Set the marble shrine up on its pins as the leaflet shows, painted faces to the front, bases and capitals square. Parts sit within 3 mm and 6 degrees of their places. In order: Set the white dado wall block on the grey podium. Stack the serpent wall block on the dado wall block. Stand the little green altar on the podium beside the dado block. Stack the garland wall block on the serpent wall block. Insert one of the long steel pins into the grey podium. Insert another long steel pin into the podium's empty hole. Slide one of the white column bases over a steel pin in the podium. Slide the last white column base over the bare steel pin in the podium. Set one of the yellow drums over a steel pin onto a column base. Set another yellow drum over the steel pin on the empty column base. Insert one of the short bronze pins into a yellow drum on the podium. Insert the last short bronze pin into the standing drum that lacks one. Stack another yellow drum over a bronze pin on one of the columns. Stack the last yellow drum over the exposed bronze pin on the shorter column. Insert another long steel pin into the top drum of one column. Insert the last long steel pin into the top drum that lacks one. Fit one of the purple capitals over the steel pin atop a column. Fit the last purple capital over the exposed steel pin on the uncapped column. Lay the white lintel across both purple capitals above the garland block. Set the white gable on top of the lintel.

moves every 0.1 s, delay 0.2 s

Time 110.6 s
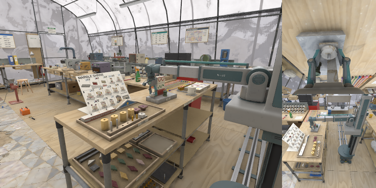C516 R531593579514598514430500571050e544537556

R500504500
hold
hold
hold
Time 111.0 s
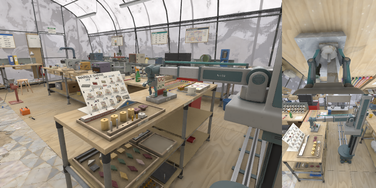C516 R531594579514598514430500571050e544539556

hold
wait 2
R500492500
R500484498
R498475491500498500500
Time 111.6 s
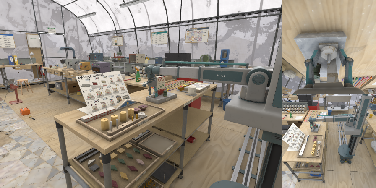C516 R531595579514598514430500571060e544539556

R495472480499496500500
R490475466499490500500
R487481454498484501500
R485488448498479501500
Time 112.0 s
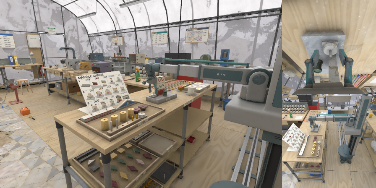C516 R530586574514598514427500568060e543532552

R486493448498476501500
R486497449498475501500
R486499450498475501500
R486500450498475501500
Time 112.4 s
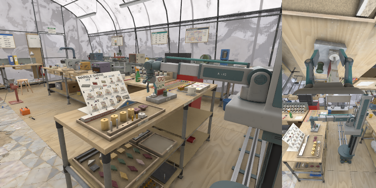C516 R526583559510598515414501552060e542529541

R486501450498475501500
R486502450499474501500
R486502450499474501500
R486502450500474501500
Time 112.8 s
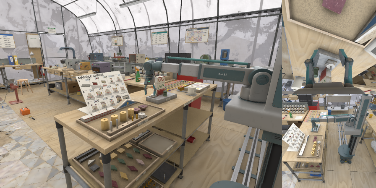C516 R522583543505599515404500526060e542529526

R486502450500475501500
R486502449500475501500
R486502450500475501500
R485502450501475500500
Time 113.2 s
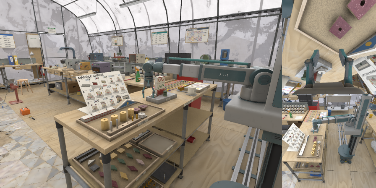C516 R517584525499599516400500495060e541529509

R486502450501474500500
R486502450502474501500
R486503449502475501500
R485504446502477501500
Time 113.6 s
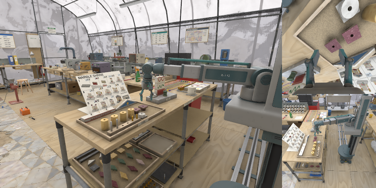C516 R513585511495599516405500470060e541530498

R484506443502479500500
R485508447501485500500
R488510455501491500500
R492512470
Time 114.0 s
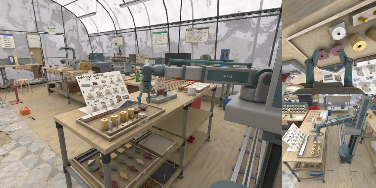C516 R508586494490598517415500447060e539531484

R495514483
R498514493
R499512498
R500508500
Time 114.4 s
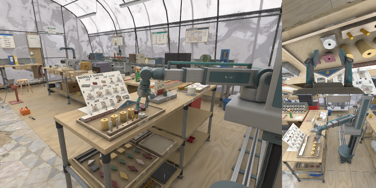C516 R506590485489598517418501443060e537534474

hold
hold
hold
hold
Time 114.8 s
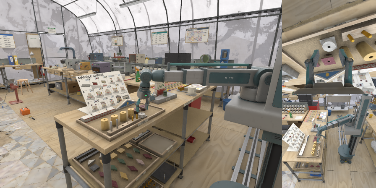C516 R506593484489598517418500443060e537537474

R500504500
R500510500
R500517500
R500522500
R500521500
R500517500
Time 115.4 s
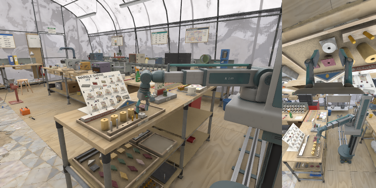C516 R506595484489598517418500443060e537539474

hold
R500505500
hold
R500501500499500500479
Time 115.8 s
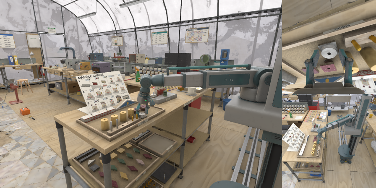C516 R506601484489598517418500443060e537544474

hold
R500500500
hold
hold
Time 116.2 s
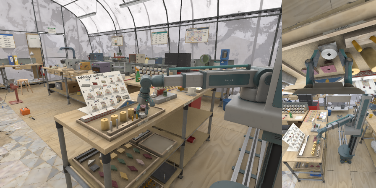C516 R506601484489598516418500443055e537544474

hold
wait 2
R500492500
R501484502
R507475510500499500500
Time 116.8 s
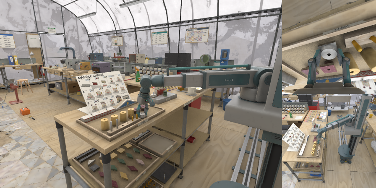C516 R506601484489598516418500443048e537544474

R514469521501497500500
R524470535501493500500
R531473547500489500500
R537480555500485500500
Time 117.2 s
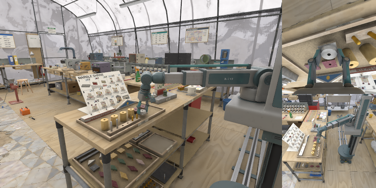C516 R507595487489598516419500442048e539539476

R539485559500481500500
R540489560500479500500
R540490560501477500500
R541490560501477500500
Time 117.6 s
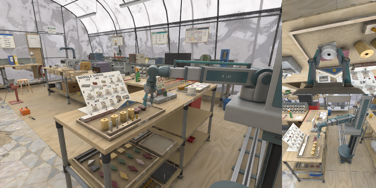C516 R518588503487598514428500431048e550533490

R541491561501477500500
R541491560500477500500
R541492560500477500500
R541491560501476500500
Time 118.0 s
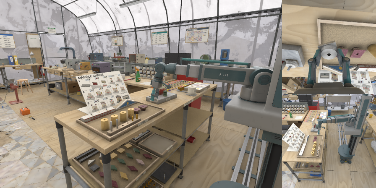C516 R530585522483598510447500415048e563530508

R541491561501476500500
R541491561501476500500
R541491561501477500500
R540491560501477500500
